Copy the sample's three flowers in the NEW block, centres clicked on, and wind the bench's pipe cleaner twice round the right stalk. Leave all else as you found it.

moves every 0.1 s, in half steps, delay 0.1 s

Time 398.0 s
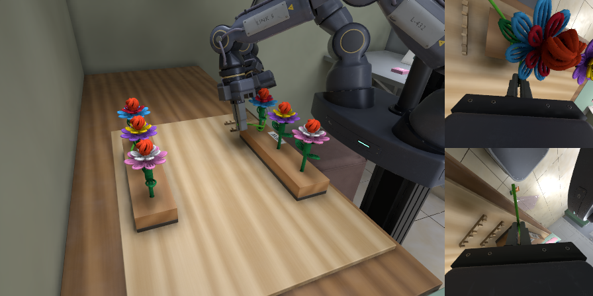C532 R538596455529577443588455484005e552483513 L515590418518595474545468417005e571499409

R484500504491484513500 L492502539525566510500
R482500504493482513500 L496500541518568504500
R480500502493480513500 L502498540514568503500
R476500500493478515500 L508498541512574499500
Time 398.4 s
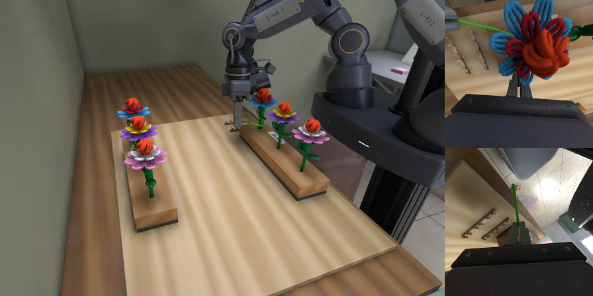C532 R534596456529576442593463498005e551485515 L513591426501599487503487401005e573493404

R472500501492478517500 L514498545510580499500
R472500499492476519500 L520496546508584497500
R472500497492476517500 L528496544508584497500
R471500493492476517500 L538498539506586495500
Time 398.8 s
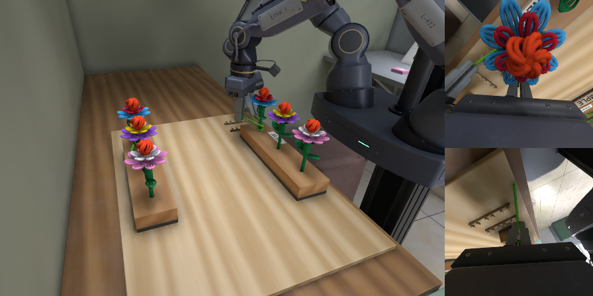C532 R528597456530576442595474515005e548488516 L515590436497600495450494413005e573493401

R473500489491476515500 L543498534506588495500
R477498486493478513500 L547498526503586494500
R478498484495478513500 L550498517501584494500
R482498484497480512500 L553498509502584496500
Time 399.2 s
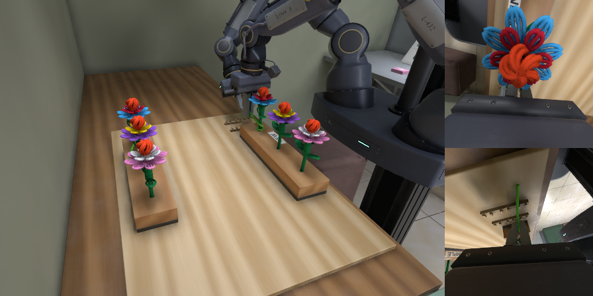C532 R522597455532576443594485532005e545492516 L523590443499600500409499458005e573492397

R487498485499484512500 L552498501500582496500
R489496485499486512500 L552500493500582496500
R489494485499484512500 L551500485498584496500
R490494483501484512500 L548498477498584496500
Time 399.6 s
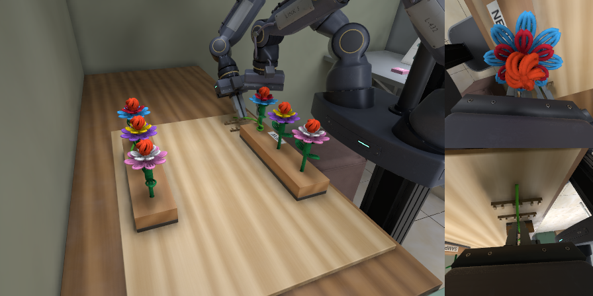C532 R519597451532578446590494544005e543493514 L533590444502600499401502517005e574491392

R490496483503482510500 L544498472498582496500
R490496481505480510500 L539498464496580496500e500502458
R490496481505476508500 L530500461494578497500
R490494477507470507500 L526500455485578493500
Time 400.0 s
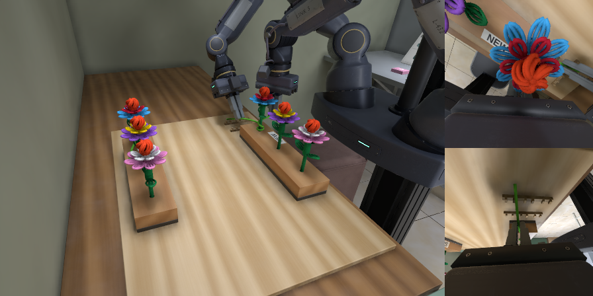C532 R516596448533581451583499555005e541493510 L542590438503600496427505569005e575490384

R488494475509466507500 L518500452473576493500
R485494471509464509500 L509500451457574496500
R487496469509460511500 L501500452448572501500
R489496465507456511500 L494500454447570509500
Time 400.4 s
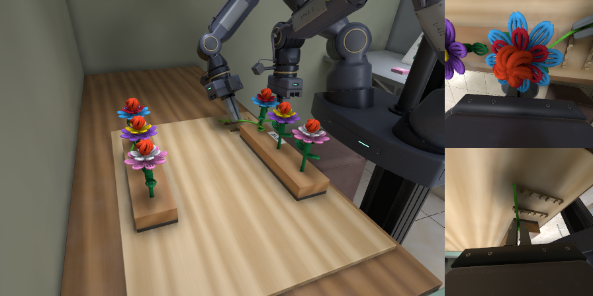C532 R513595443539585464568500573005e537495502 L545590429500597477474522594005e574490384

R490496461507452511500 L488500457453570514500
R492496457505450512500 L482500462462570518500
R495494452505446510500e482516433 L479500466467572517500
R501494448503444508500e485516431 L475500474474568519500
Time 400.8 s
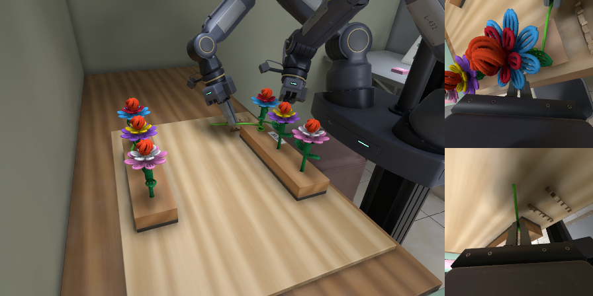C532 R511595435541589482540500592005e532497491 L542591420474584452517553583005e576488394

R507496445503444508500 L476500480478562518500
R515498446501444508500 L481500488483550516500
R519498450499450508500 L487500493489534511500
R528496451499456506500 L491500495493524509500
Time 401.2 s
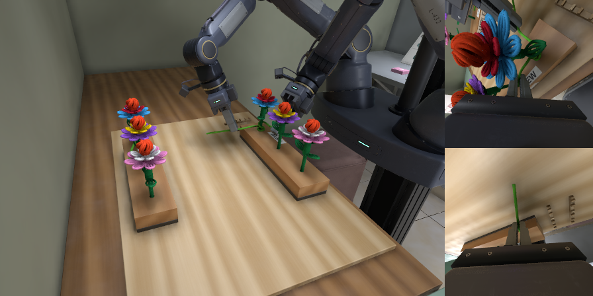C532 R511594425540592500501500600005e530500478 L537591416444571457542569559005e578486397

R534496455499462506500 L493500495495516509500
R539498464498468504500 L496498496499510506500
R541498470498472502500 L498500498498508502500
R540498478500478500500
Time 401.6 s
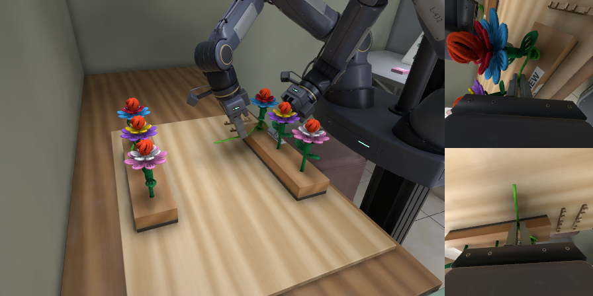C532 R518594416534593510472500596005e531500469 L535591415435566463545574550005e578486397

R537498484500484500500 L500500498500502500500
R523498492500490500500
R510498495 L502498498
R504500498
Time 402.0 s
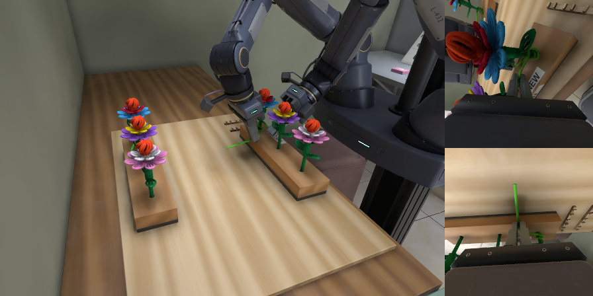C532 R524594413533593514460500592005e533499466 L535591415434566464547574549005e578486397

hold
R500500500500504500500
R488498505498514502500
R475498510498524502500
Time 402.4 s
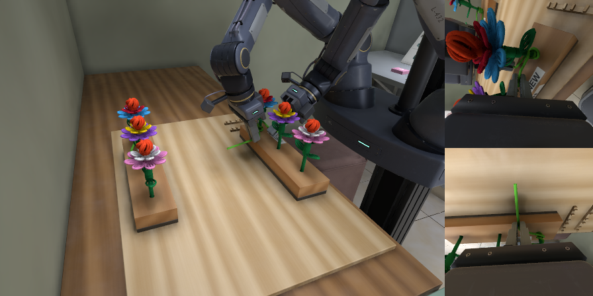C532 R524594413533593514460500592005e532500466 L535591415434566464547574549005e578486397

R466500521498536504500
R463500530500544504500
R466500539500552504500
R468500547500558504500
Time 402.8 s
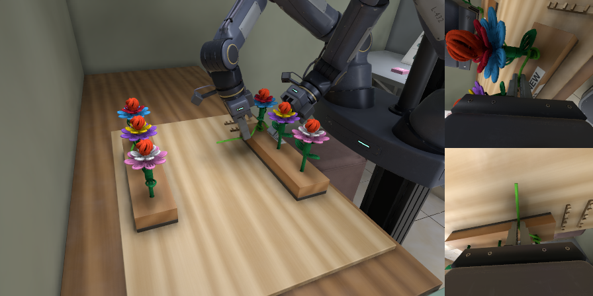C532 R518594416533594506482500598005e532499471 L535591415434566464547574549005e579486397

R479500550500558504500
R487500551500556502525 L502498500500500500511
R496498545500552502500
R502498538500544502500
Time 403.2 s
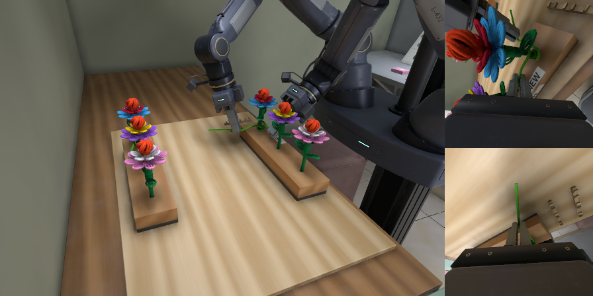C532 R512594426531595493523500597005e534494482 L535591415434566464547574549005e579486397

R504498522500526502500
hold
hold
R500494500
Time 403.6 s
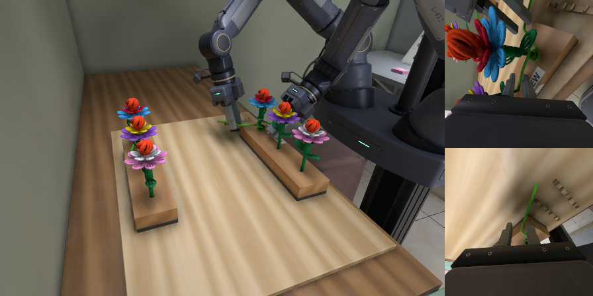C532 R512594432528595486543500590030e537491487 L535591415434566464547574549016e579485396

R494472503
R487448507500500500530 L506498497
R477428514 L521498486
R468418523 L538496474500500502520e505492485
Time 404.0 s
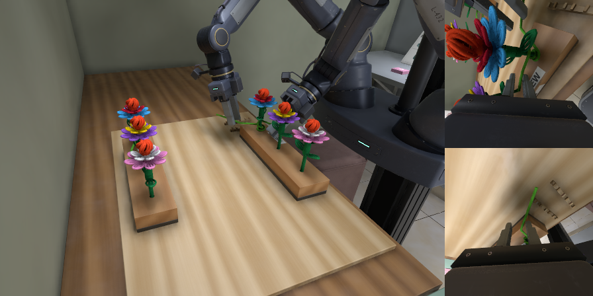C532 R511590432528595487543500590030e538489488 L535591415434566464547574549016e579485396

R461414536 L549484471
R456416544 L556468475500500500500
R458426544 L555442485
R471446531 L548424493
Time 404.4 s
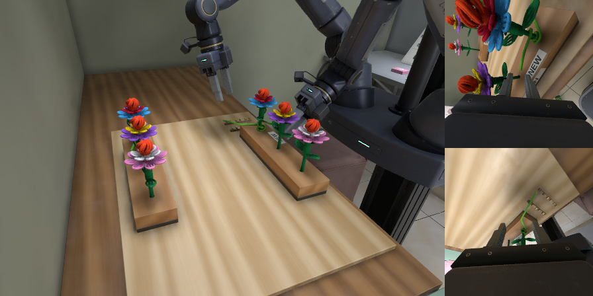C532 R502572439528595486543500590060e542485492 L544588410433565464546574549032e582481393

R484470518 L544414500
L544418502
L538428500
L528448499
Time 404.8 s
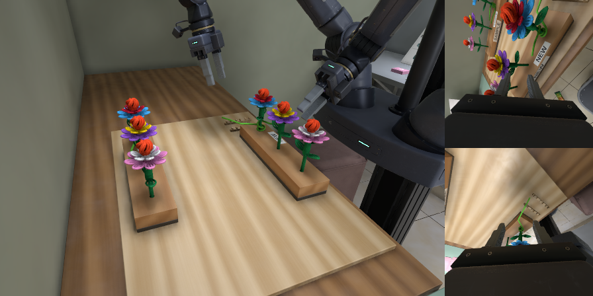C532 R498565444528595486543500590060e543485494 L553572410433566464546574549036e599469386

L516472498
hold
L502498500
hold
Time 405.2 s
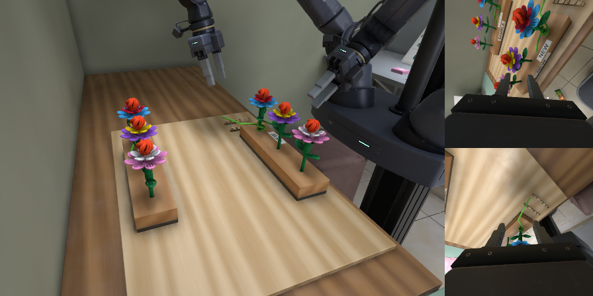C532 R498565444528595487543500590060e543485494 L557565410434566464547574549036e607466382

hold
hold
hold
hold
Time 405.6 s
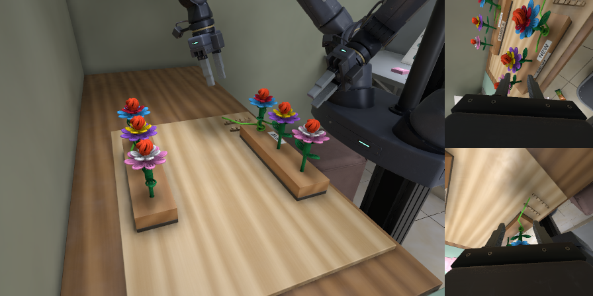C532 R498565444528595487543500590060e543485494 L557565410434566464546574549036e607466382

hold
hold
hold
hold
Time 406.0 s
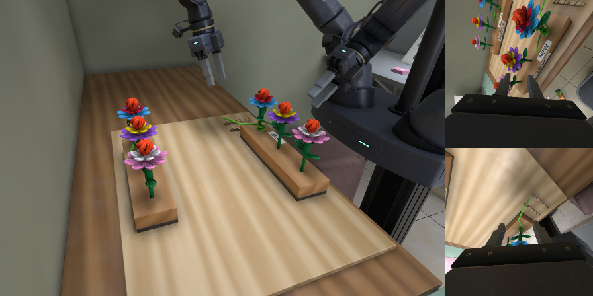C532 R498565444528595487543500590060e543485494 L557565410434566464546574549036e607466383

done
